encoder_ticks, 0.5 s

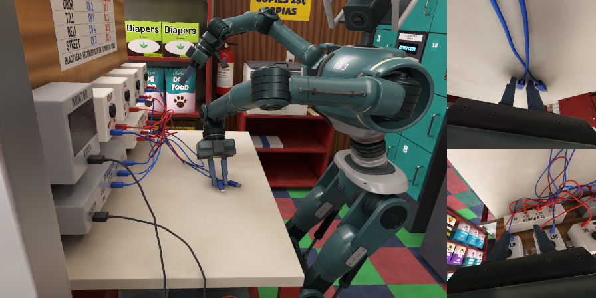R joints 130 38 -120 100 -91 62 -118, 572 -186 248, 57 -1 -82, 2 100 1, 50. L joints 96 9 -119 81 -85 98 -10, 454 129 16, -11 56 -82, -98 -18 1, 23. Torso joints 401. Base. Camera 517 938 456, -8 -92 -38, -100 7 4
3522,2482,677,3182,1011,2759,704,50,3136,2145,698,2966,1081,3161,1929,23,401,0,0,2048

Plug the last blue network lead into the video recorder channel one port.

3522,2482,677,3183,1011,2759,704,50,3139,2157,696,2979,1077,3158,1930,22,401,0,0,2048
